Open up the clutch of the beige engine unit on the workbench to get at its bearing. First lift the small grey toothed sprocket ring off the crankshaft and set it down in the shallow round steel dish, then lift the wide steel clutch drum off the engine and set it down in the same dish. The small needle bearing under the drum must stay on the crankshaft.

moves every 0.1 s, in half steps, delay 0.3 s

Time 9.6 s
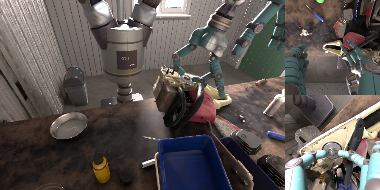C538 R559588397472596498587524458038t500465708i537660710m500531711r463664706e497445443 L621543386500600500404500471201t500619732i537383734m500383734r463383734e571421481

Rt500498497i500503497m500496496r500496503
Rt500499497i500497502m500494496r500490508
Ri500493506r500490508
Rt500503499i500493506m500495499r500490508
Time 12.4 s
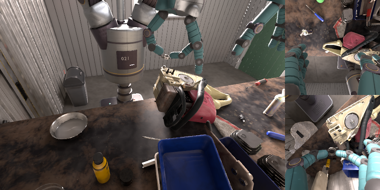C538 R524556382490599494592507462027t500469708i537632729m500524711r463632729e455416444 L621543386500600501404500471201t500619732i537383734m500383734r463383734e571421481

R395494465498498490500
R395496465498498490500
R393500463500498489500
R393506463500498489500
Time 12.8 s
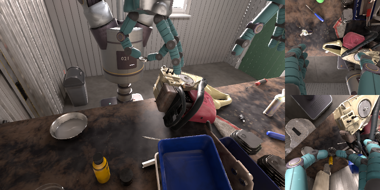C538 R503556374499600493593498464027t500469708i537632729m500524711r463632729e435411445 L621543386500600501404500471201t500619732i537383734m500383734r463383734e571421481

R395510465498498490500
R398518465498498490500
R399526466498500490500
R402536466498500490500
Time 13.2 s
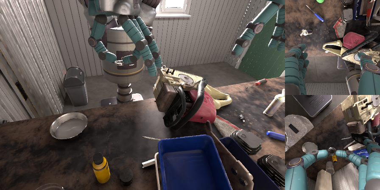C538 R481557366509599492594489467027t500469708i537632729m500524711r463632729e417409446 L621543386500600500404500471201t500619732i537383734m500383734r463383734e571422481

R406544467497498492500
R413556471497498492500
R422568474497500492500
R432578478497500492500
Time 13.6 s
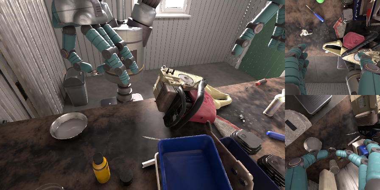C538 R461564358517598492593481468027t500469708i537632729m500524711r463632729e404411445 L621543386500600500404500471201t500619732i537383734m500383734r463383734e571421481

R442586482497498492500
R455592486497498492500
R466596489497498492500
R474594492
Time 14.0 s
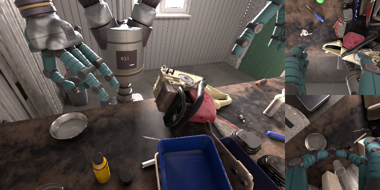C538 R445580352524597492592475470027t500469708i537632729m500524711r463632729e394418438 L621543386500600500404500471201t500619732i537383734m500383734r463383734e571421481

R477588495
R484574496
R487560499497502500500
R490542499
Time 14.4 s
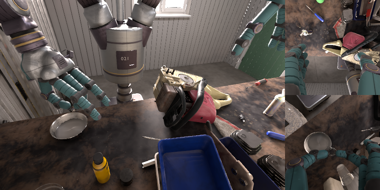C538 R438600350529595492591470472027t500469708i537632729m500524711r463632729e386431426 L621543386500600500404500471201t500619732i537383734m500383734r463383734e571421481

R494528500
R497512500m500495497
hold
hold
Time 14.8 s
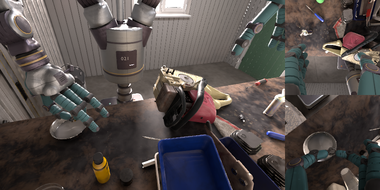C538 R436613349529595491591469471027t500469708i537632729m500524711r463632729e384440419 L621543386500600500404500471201t500619732i537383734m500383734r463383734e571421481

hold
hold
hold
R500498503
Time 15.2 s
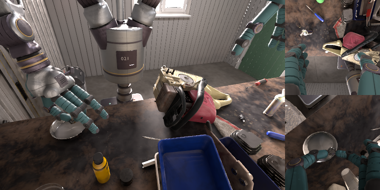C538 R436614349529595491591469471027t500469708i537632729m500524710r463632729e383441418 L621543386500600500404500471201t500619732i537383734m500383734r463383734e571421481

R501498504
hold
R501496501
hold
hold
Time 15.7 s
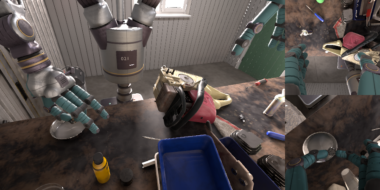C538 R436614349529595491591470471027t500469708i537632729m500524710r463632729e384441418 L621543386500600500404500471201t500619732i537383734m500383734r463383734e571421481

R499506501
R499516501
R497528503
R497532500
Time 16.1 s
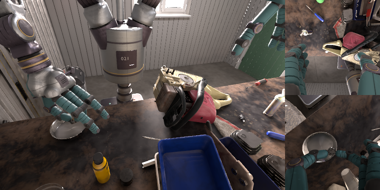C538 R436614349529595491591470471027t500469708i537632729m500524710r463632729e384441418 L621543386500600500404500471201t500619732i537383734m500383734r463383734e571421481

R499534501499500499500
R499530501
R499526504
R500518503
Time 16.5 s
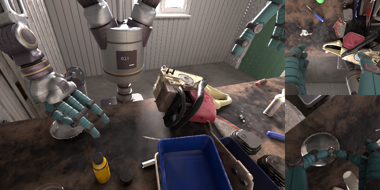C538 R436621348529595491591469471027t500469708i537632729m500524710r463632729e384445415 L621543386500600500404500471201t500619732i537383734m500383734r463383734e571421481

R500510503
R500506503
hold
hold
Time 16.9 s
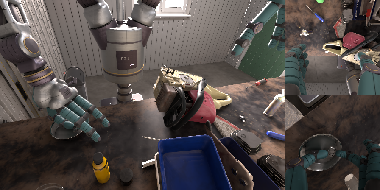C538 R436627348530595491591469471027t500469708i537632729m500524710r463632729e382450412 L621543386500600500404500471201t500619732i537383734m500383734r463383734e571421481

hold
Rt500502499m500496498
Rt500501500m500499500
Rt500499500m500501500
Rt500498500m500502500
Rt500497500m500503500
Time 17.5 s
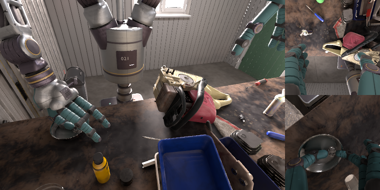C538 R436628349529595490591469471027t500469708i537632729m500524710r463632729e383450412 L621543386500600500404500471201t500619732i537383734m500383734r463383734e571421481

hold
Rt500498500
Rt500498500
Rm500501500
